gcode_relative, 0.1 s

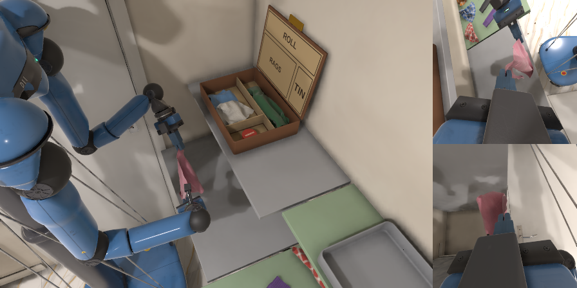R 355 -61 181, -4 74 -67, -99 -11 -6, 2. L 395 85 337, 16 -63 -76, -78 40 -49, 2. Base. Camera 303 -669 1196, 20 63 -75, 93 -36 -5

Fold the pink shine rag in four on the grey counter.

T1 G91 G1 X2.0 Y-8.1 Z4.8 A-3.0 B-0.9 C-1.3 S0.2
T2 G91 G1 X-1.1 Y0.6 Z-3.3 A-0.5 B1.5 C2.2 S5.6
